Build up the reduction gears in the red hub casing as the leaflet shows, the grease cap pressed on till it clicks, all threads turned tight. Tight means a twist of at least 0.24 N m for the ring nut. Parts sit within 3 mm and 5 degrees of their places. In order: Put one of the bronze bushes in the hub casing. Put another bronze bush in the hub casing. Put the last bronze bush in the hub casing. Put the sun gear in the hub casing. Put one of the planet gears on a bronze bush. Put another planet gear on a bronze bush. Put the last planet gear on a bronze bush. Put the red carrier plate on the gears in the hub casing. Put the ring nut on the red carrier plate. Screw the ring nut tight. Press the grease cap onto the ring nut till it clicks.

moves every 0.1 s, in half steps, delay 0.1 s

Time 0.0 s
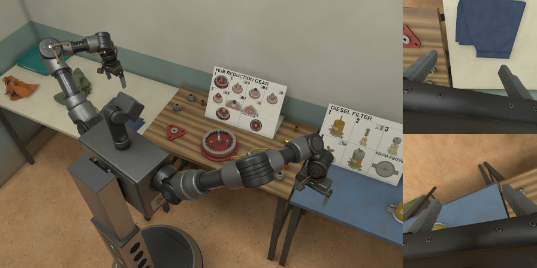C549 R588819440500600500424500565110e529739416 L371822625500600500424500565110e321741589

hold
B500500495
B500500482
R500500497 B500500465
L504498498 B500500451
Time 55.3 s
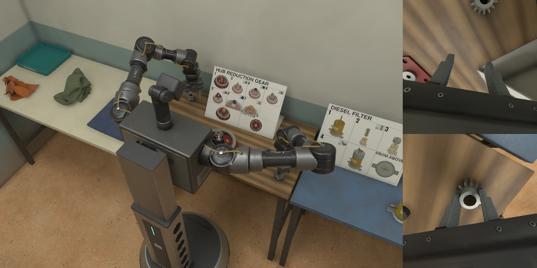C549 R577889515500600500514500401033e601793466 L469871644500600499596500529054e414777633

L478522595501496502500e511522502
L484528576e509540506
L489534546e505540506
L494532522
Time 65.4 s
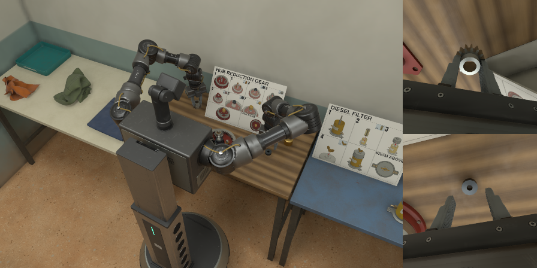C549 R568882554500600500590500456054e593782508 L475873628500600500590500544033e420780633

L539476392499484498500e555468474
L543474394499486498500e563464468
L545474395498486501500e569476466
L550474396498486501500e574484463
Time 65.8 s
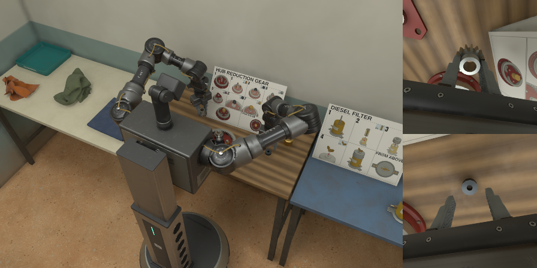C549 R568882554500600500590500456054e593782508 L484868608500600500585500553033e431775627

L551476398498484501500e575484457
L556474401500484500500
L560472403500486500500
L564470405499486498500e577482439
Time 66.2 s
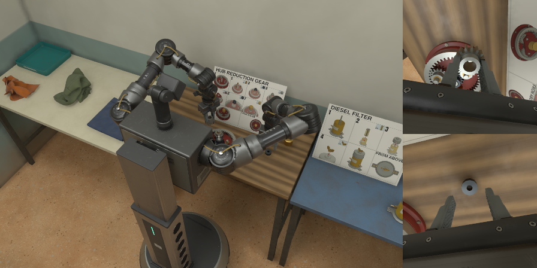C549 R568882554500600500590500456054e593782508 L495864588500600500579500562033e447772618

L566474407499486498500e574468428
L565478410500486500500e572468422
L563484414500488500500e567484423
L556500424e558504437
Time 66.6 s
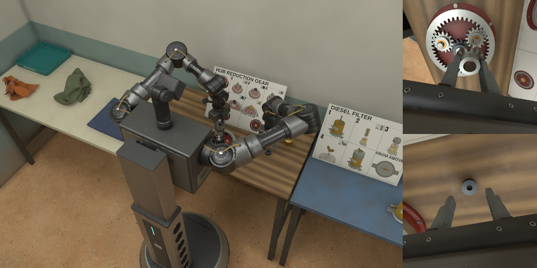C549 R568882554500600500590500456054e593782508 L508860570499600500572500569033e462767603

L543516444499496498500e547518453
L523536468e534530472
L509550488
L500548500
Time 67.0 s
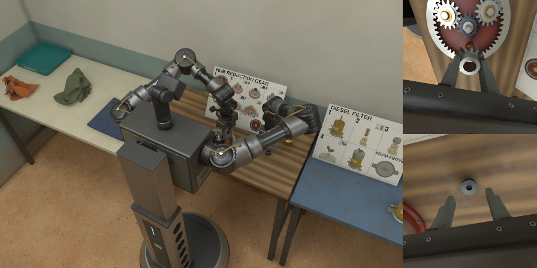C549 R568882554500600500590500456054e593782508 L514866563500600500571500570033e469773597

L498534501e506534508
L499516498
L499504498
hold
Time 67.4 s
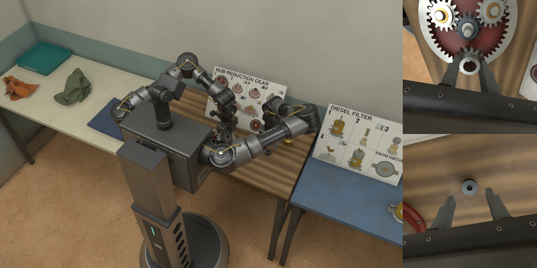C549 R568882554500600500590500456054e593782508 L514871563500600499571500570033e470777598

hold
hold
L500500503498500504500
L501502504493500508500
L502506503490500510500
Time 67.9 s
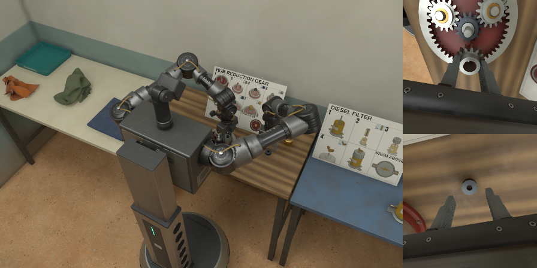C549 R568882554500600500590500456054e593782508 L514871563498600499571502570033e470778598

L502506503488500511500
L501506504490500510500
L500506503493500508500
L499506498
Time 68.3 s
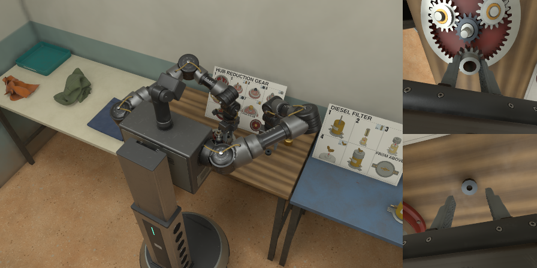C549 R568882554500600500590500456054e593782508 L515873564492599491571512570033e471781598

L496504495
L494502495502500499500
L495502496507500492500
L496502498511500487500
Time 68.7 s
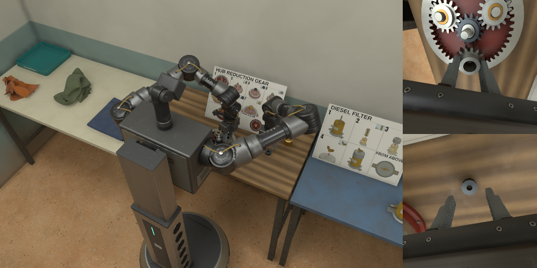C549 R568882554500600500590500456054e593782508 L514874563492599492571512570033e471781598

L498502497512500486500
L499502498510500490500
L500506500506500495500
L498510501
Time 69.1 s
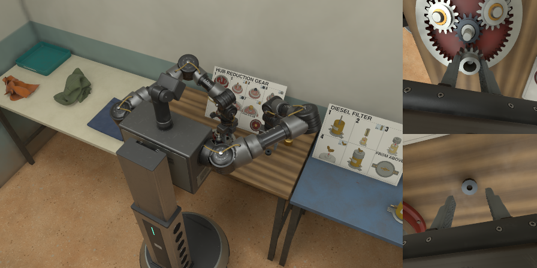C549 R568882554500600500590500456054e593782508 L514875563500600499571501570033e471781598

L500510500
L500510500
L500510500
L497510500
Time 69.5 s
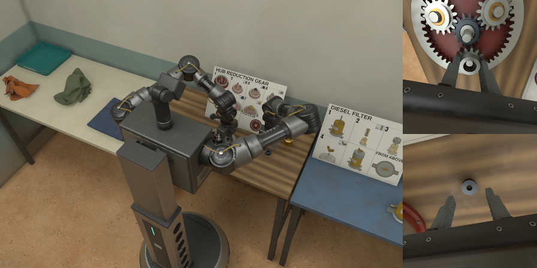C549 R568882554500600500590500456054e593782508 L514877563500600500571500570033e471782598

L498510501
L500510500
L500510500
L499510498
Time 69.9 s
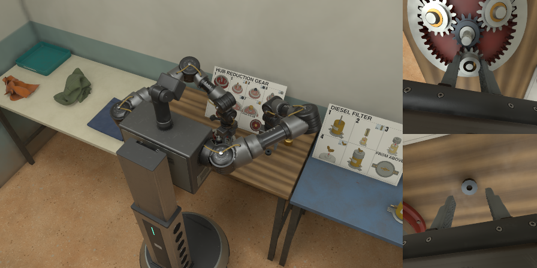C549 R568882554500600500590500456054e593782508 L514879563500600500571501570033e471784598

L500510500
L500512500500500500511
hold
hold
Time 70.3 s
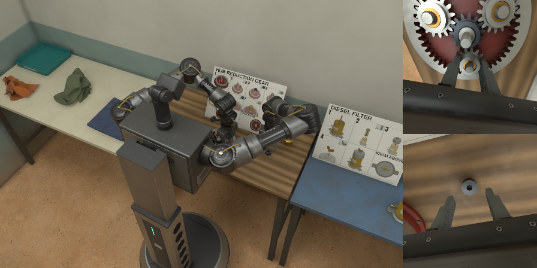C549 R568882554500600500590500456054e593782508 L514882563500600500571501570033e472786598

hold
hold
hold
L497480500
L492458503
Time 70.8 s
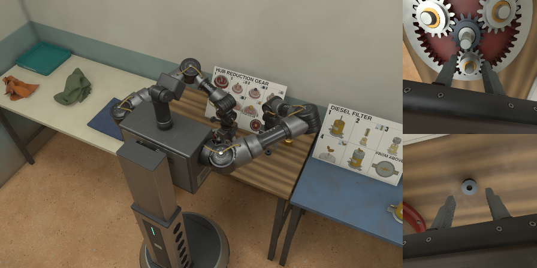C549 R568882554500600500590500456054e593782508 L514882563500600500571501570044e472785598

L474436512
L452432523500500500516e456442535
L426442535
L408460543
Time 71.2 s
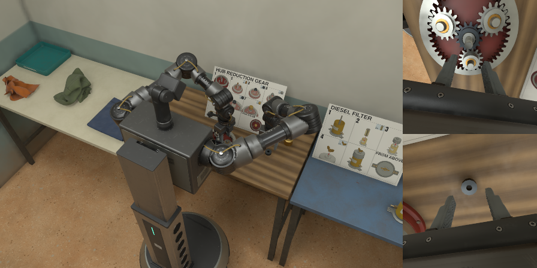C549 R568882554500600500590500456054e593782508 L510872565500600500571500570044e467778602

L400480549
L398496550
L398506550e419496562
L397512549e419498555
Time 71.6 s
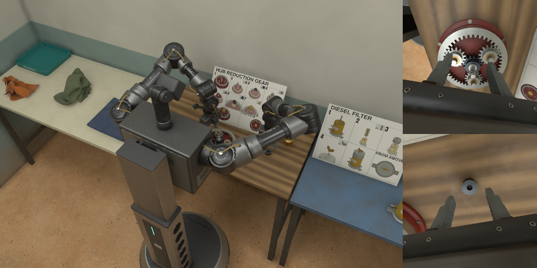C549 R568882554500600500590500456054e593782508 L488867575500600500571500570060e448773618

L397514549
L396518547
L397520549
L398522548
